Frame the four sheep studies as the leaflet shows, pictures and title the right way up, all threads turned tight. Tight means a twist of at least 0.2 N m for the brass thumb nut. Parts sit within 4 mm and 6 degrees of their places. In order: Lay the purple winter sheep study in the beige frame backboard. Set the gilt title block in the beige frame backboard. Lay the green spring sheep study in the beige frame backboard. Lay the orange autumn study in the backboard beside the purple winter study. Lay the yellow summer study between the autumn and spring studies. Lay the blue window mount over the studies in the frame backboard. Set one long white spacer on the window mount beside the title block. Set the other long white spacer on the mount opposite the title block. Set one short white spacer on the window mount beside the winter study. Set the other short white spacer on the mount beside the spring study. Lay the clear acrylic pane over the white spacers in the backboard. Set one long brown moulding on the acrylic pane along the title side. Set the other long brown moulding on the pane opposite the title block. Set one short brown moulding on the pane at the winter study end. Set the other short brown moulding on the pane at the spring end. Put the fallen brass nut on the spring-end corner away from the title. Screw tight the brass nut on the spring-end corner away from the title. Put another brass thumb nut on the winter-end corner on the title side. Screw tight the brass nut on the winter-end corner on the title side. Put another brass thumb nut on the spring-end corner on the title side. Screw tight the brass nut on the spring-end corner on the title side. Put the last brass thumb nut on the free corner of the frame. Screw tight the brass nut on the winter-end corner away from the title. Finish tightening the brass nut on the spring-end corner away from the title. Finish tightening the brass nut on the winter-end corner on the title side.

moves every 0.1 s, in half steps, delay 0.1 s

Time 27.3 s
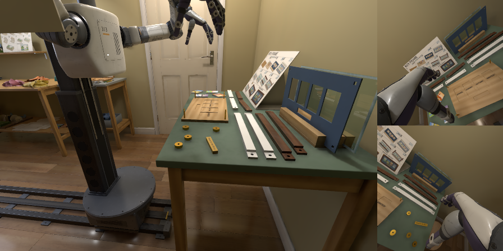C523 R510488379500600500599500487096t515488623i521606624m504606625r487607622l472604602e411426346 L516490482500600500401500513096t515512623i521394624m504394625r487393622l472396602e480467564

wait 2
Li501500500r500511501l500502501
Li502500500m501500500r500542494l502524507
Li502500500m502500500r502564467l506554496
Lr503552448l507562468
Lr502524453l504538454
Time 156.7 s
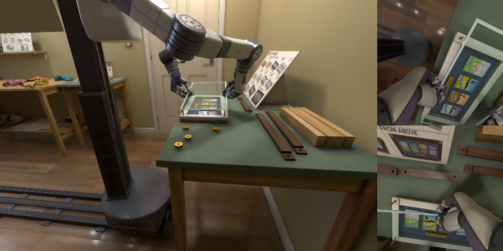C523 R547550456435551557543586473000t514542623i524554625m506554626r490543556l478541551e501492385 L503551466569547446537412470000t515463623i524450625m506449624r490457556l478459551e489489559

L498506501
Li494521490m498519487
R501500502
R501500502500500500500
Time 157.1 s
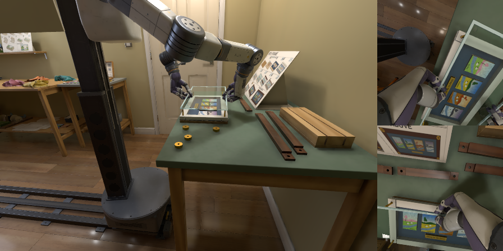C523 R547552455435550557543586473000t515542623i525554625m506553626r490543556l478541551e501493386 L503553465569548445538412470000t515463623i524450625m506450623r490457556l478459551e489489558

Li493523488
Rt506535480i494480490
hold
R502500499 L500502500i493520490
R499502494495500498500e503492494 L497506495498500501500
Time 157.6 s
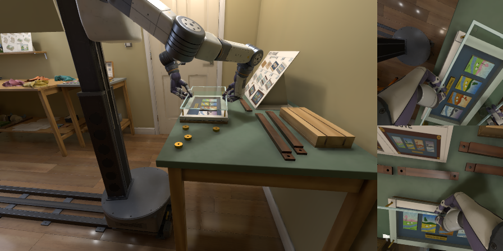C523 R547552455434550557542587473000t515542623i525554625m506553626r490543556l478541551e501493386 L503553465569548445538412471000t515463624i524450625m506450623r490457556l478459551e489489558

R495504491492500497500 L496508488493498499500
R495504491492498497500 L494510489494498501500
R495504491493498499500 L494508489496498502500
L496506493
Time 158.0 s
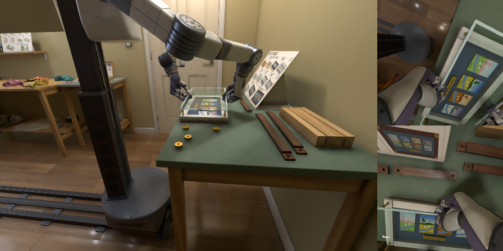C523 R546553454435552555543585470000t515542623i524554625m506554626r490543556l478541551e501492385 L502554463570544444537410476000t515463624i525451625m506450623r490457556l478459551e487491559

R499500498497498499500 L498502496501500502500
hold
R500498500497500499500 L500500500i493518491
hold
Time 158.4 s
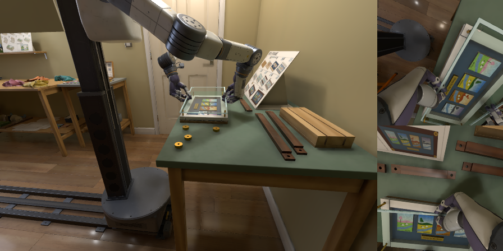C523 R546554453434553553543585469000t514542623i524554625m506554626r490543556l478541551e501492386 L502555462570543443536410477000t514463624i524452625m506449624r490457556l478459551e486493558

Rt507534481i494479489m498473480
hold
R500498500496500500500 L501502502496500502500
R500498500491500500500 L501502502494500501500
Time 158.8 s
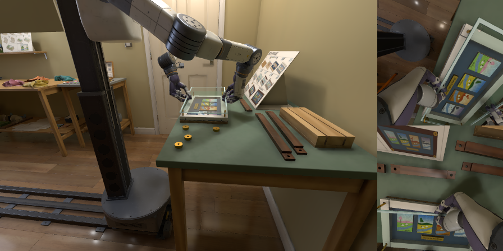C523 R546554453434553553543585468000t514542623i524554625m506554626r490543556l478541551e501492386 L502555462570542443536410477000t514463624i524451625m506449624r490457556l478459551e487493558

R501498502488500499500 L501502502492500502500
R501498502488500499500 L501500502492500502500
R501498502489500501500 L501500502493500504500
R500500500491500500500t508534481m498472479 L500500500495500503500
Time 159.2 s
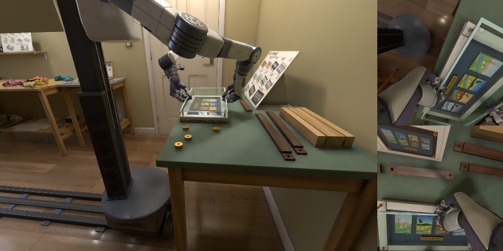C523 R546553453434557549542582462000t514542623i524554625m506555626r490543556l478541551e503491387 L502555462571538440536408484000t514463623i524452625m506449624r490457556l478459551e484493561

hold
L500500500499500503500
hold
hold
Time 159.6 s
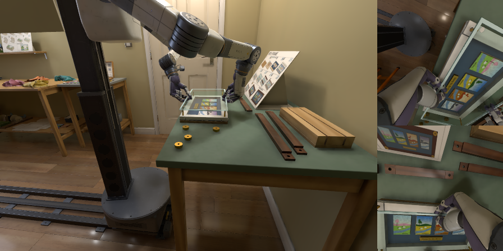C523 R546554453434558548542581460000t514542623i524554625m506554626r490543556l478541551e503490388 L502555462570537439537408486000t514463623i524452625m506449624r490457556l478459551e483493562

R500498500496500500500 L500500500500500500500
L500502500498500501500
R498500501495500498500 L498502501496500502500
R498500501495498498500 Lt510460477m498520486
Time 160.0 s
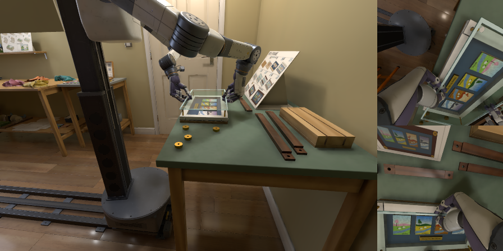C523 R546554453433558547541581459000t514542623i524554625m506554626r490543556l478541551e504490389 L502555462571536439536408488000t514463623i524452625m506449624r490457556l478459551e483493563

R500504500496498500500 L500504500499500503500
R500510500 L502510499
R500512500 L500512500
R500510500t508533482i494479489 L500510500
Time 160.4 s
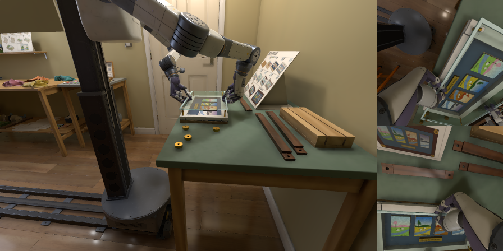C523 R546555453433559545541580457000t514542623i524554625m506555626r490543556l478541551e504490390 L502557462570535438537408489000t514463623i524452625m506449624r490457556l478459551e482493563

R499510498 L500510500
R499510498 L500510500
R500506500 L500510500
hold
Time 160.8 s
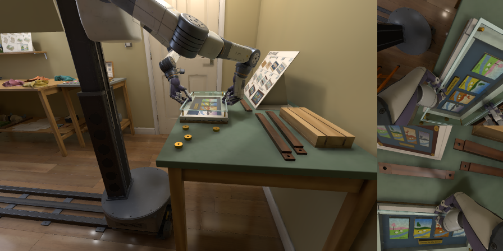C523 R546557453433559545541580457000t515542623i524554625m506554626r490543556l478541551e504491391 L502558462570535438536407490000t514463624i524452625m506450623r490457556l478459551e482494563

hold
R500500500t508533482i494478488m498471478
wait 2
R500492500501500497500 L500498500504500498500
R499484498503500496500 L500490500505500497500
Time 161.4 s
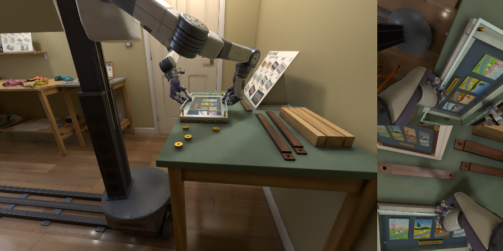C523 R546557453433559545542580457000t515542623i524554625m506554626r490543556l478541551e504491391 L502558462570535438536407489000t514463624i524452625m506450623r490457556l478459551e482494563

R499482498503500496500 L500488500505500497500
R499484498503500496500 L500488500504500498500
L500492500
L500496500503500501500
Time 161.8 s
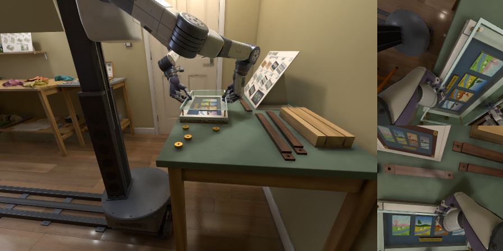C523 R546554453434559547543581460000t514542623i524554625m506554626r490543556l478541551e503491388 L502556462571534439534407487000t514463624i524452625m506450624r490457556l478459551e482494563

R501498502499500498500
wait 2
R499500498
hold
Lt510459476i494517491m498520485
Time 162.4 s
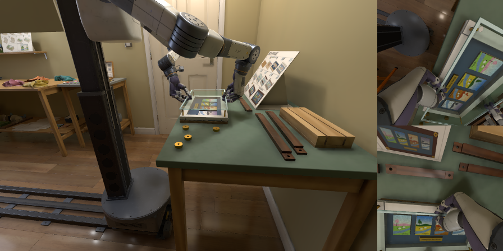C523 R546554453434559547543581460000t514542623i524554625m506554626r490543556l478541551e503490388 L502555462571534439533407487000t515463624i524452625m506450624r490457556l478459551e482494563

hold
R500502500497500499500m498471477 L500502500498500501500
R500506500496500500500 L500506500
R500506500 L500506500
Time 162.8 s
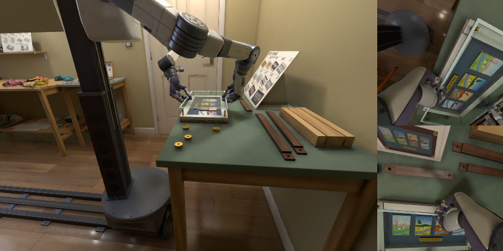C523 R546554453434559547543580459000t514542623i524554625m506554626r490543556l478541551e503490388 L502556462571533438533406488000t515463623i523451625m506450623r490457556l478459551e482494563

R500506500 L500508500
R500508500 L500510500
R500510500 L500510500
R500510500 L500510500
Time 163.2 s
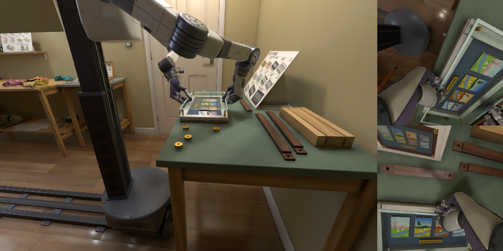C523 R546556453434559546543580459000t514542623i524554625m506554626r490543556l478541551e503491389 L502557462571533438533406488000t515463623i523451625m506450623r490457556l478459551e481495563

R500508500 L500510500
R500506500 L500510500
hold
hold
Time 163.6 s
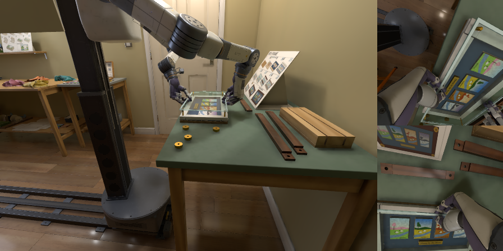C523 R546557453434559546543580459000t514542623i524554625m506554626r490543556l478541551e503491390 L502558462571533438533406488000t515463624i523452625m506451623r490457556l478459551e481495562

hold
R500494500501500497500 L501500502503500501500
R500486500 L501492502504500498500
R500484500503500496500 L500488500503500496500
R500484500i494477487 L500486500504498498500
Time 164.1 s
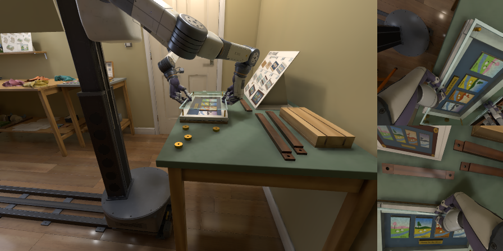C523 R546556453434559547543580459000t515542623i524554625m506554626r490543556l478541551e503491389 L502557462571534439533406486000t515463623i523451625m506450623r490457556l478459551e482495562

hold
R500494500
hold
hold
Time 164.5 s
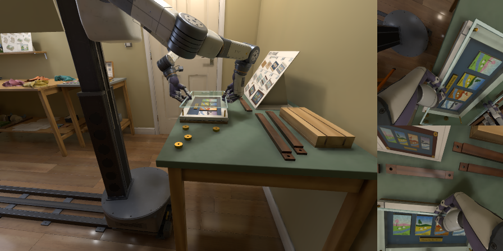C523 R546554453435559548544581460000t515542623i525554625m506554626r490543556l478541551e503491387 L502555462572533440531406486000t515462623i523451625m506450623r490457556l478459551e482494562

L500498500t509460477
hold
hold
R500500500502500499500 L500500500503500501500
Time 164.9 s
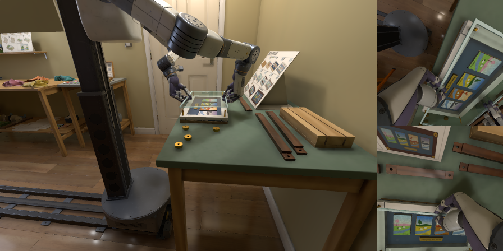C523 R546554453435559548544581460000t515542623i525554625m506554626r490543556l478541551e503491387 L502555462572533440531406486000t515462623i523451625m506450623r490457556l478459551e482494562

R500498500504500498500 L500498500504500500500
R501498497504500498500 L502496499506500499500
R501498497504500498500 L502498499505500502500
R500504500 L500506500504498503500
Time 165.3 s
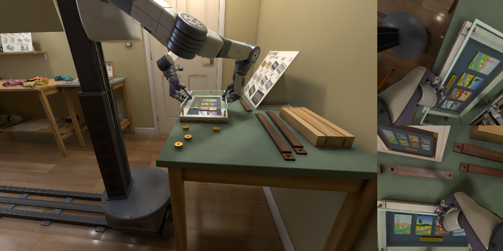C523 R546553453435558549544582462000t515542623i525554625m506554626r490543556l478541551e502491387 L502555462573534440530406483000t515462623i523451625m506450623r490457556l478459551e483494561

R500512500 L500512500
R499514503 L500512500
R498512501 L500512500
R500510500 L500510500
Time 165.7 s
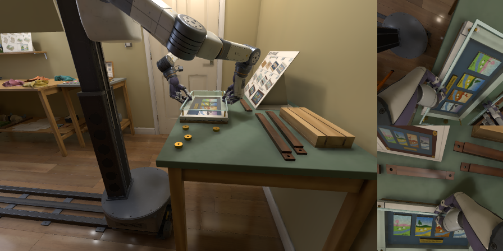C523 R546555453435557550544582463000t515542623i525554625m506554626r490543556l478541551e502492387 L502557462573535441531406483000t515462623i523451625m506450623r490457556l478459551e483495560

R500508500 L500510500
R500506500
hold
hold
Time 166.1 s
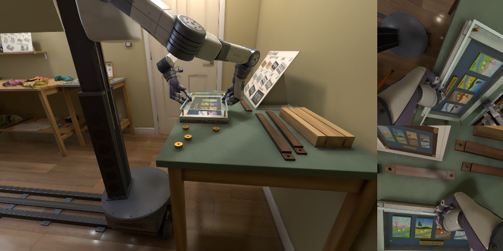C523 R546557453435557550544582463000t515542623i525554625m506553625r490543556l478541551e502492388 L502558462573535441531406483000t515463624i523451625m506451623r490457556l478459551e482496560

L501508502
hold
hold
R500492500501500497500 L500500500504500498500
R499486498503500496500 L500490500505500497500
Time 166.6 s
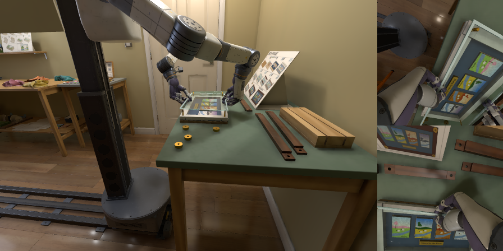C523 R546557453435557550544582463000t516542623i525554625m506553625r490543556l478541551e502493388 L502558462573535441531406483000t515463624i523451625m506451623r490457556l478459551e482495560

R498484496504500495500 L500488500505500497500
R499484498504500495500 L500488500505500497500t508461477
Re500494487 L500492500
R500496500
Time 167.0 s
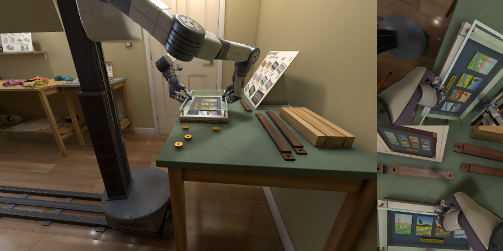C523 R546554453436557552546582466000t515542623i525554625m506553625r490543556l478541551e501492385 L502555462574535442528406479000t515462623i523451625m506450623r490457556l478459551e483495559

R500498500499500498500
hold
hold
R501502502497500499500
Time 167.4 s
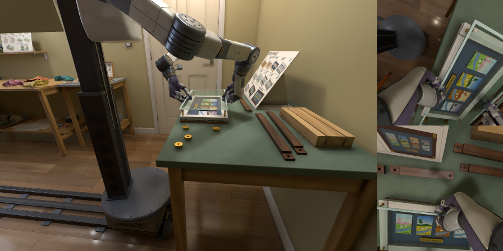C523 R546554453436557552546582466000t515542623i525554625m506553625r490543556l478541551e501492384 L502555462574535442528406479000t515462623i523451625m506450623r490457556l478459551e483495559

R501504502496498500500 L502504499498498501500
R501506502 L502506499
R500508500 L501506502
R500508500t506534481i493476486 L500508500
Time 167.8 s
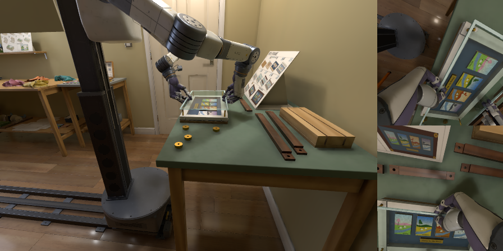C523 R546555453436557550546582465000t515542623i525554625m506553625r490543556l478541551e502492385 L502556462574534442528406481000t515462623i523451625m506450623r490457556l478459551e483496559

R499508498 L500510500
R500510500 L500510500
R500510500 L501510502
R500508500 L501510502
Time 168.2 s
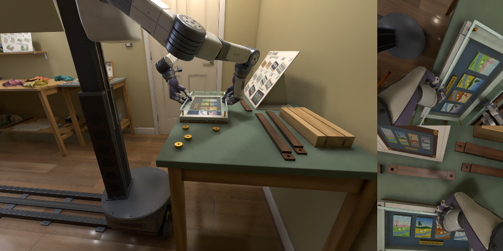C523 R546557453435557550546582465000t515542623i524554625m506553625r490543556l478541551e501492386 L502557462574533442527406481000t515463623i523451625m506451623r490457556l478459551e482497559

hold
hold
hold
R500492500501500497500 L501500502504500500500t507460477i495517491
R500486500503500496500 L500492500505500497500
